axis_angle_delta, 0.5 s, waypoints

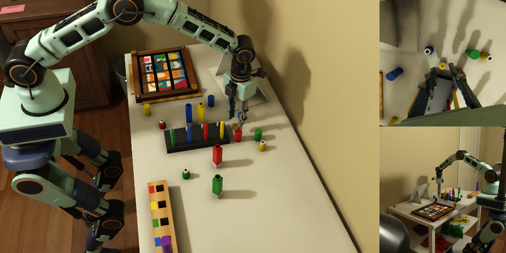R 655 -80 857, -1 0 -100, 51 -86 -1, 37. Base. Camera 385 -901 1730, 8 68 -73, 99 -17 -4

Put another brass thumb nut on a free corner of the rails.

position: -0.1 0.1 -2.8; rotation: -0.28 -0.95 -0.12 0.9
